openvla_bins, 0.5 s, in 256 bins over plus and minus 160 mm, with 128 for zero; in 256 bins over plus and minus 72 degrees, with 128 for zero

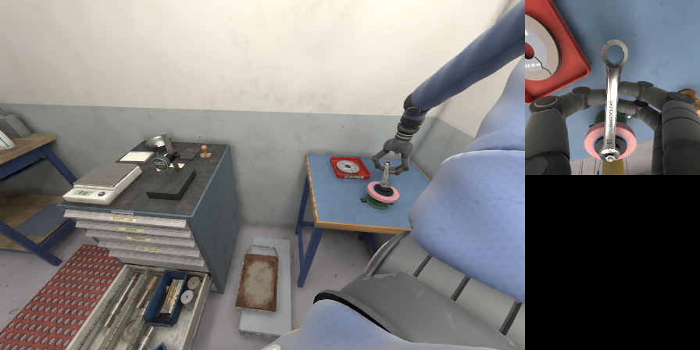R 623 -21 884, 1 80 60, 84 32 -44, 13, tips 0 -19 158, 15 16 159, -15 17 160. Base. Head -32 38. Camera 629, 0 -78 -63

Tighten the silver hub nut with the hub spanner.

152 141 112 128 149 146 0 128 128 128 128 128 128 128 128 128 128 128 128 128 128
